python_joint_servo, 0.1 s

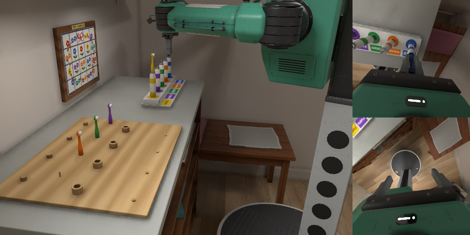R joints 117 45 -75 138 -52 97 -83, 304 -159 336, 0 0 -100, 0 -100 0, 110. L joints 89 -5 -85 55 87 -94 82, 678 -111 158, -1 0 -100, 38 -92 0, 12. Torso joints 647. Base. Camera -154 1152 426, 49 -79 -38, -85 -53 2
right.servo_j([2.044, 0.794, -1.313, 2.404, -0.902, 1.700, -1.441])
right.gripper.move(0.110)
left.servo_j([1.562, -0.082, -1.483, 0.954, 1.514, -1.637, 1.425])
left.gripper.move(0.012)
torso.move(0.647)
base.move(0.000, 0.000, 0.000)

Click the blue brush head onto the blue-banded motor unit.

right.servo_j([2.045, 0.793, -1.312, 2.407, -0.901, 1.699, -1.439])
left.servo_j([1.566, -0.081, -1.480, 0.956, 1.514, -1.639, 1.426])
left.gripper.move(0.000)
